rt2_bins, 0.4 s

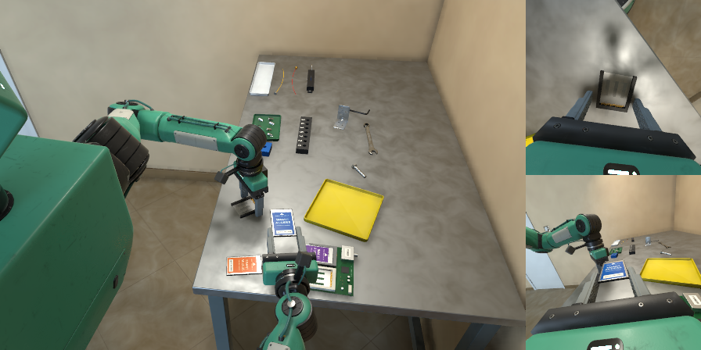R 394 332 118, -28 96 -2, 96 28 -3, 53. L 270 515 12, 1 -1 -100, -67 74 -1, 76. Camera 484 -271 828, -17 73 -66, 98 22 -1

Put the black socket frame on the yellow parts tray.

0 128 128 128 128 128 128 155 128 128 128 128 127 128 141
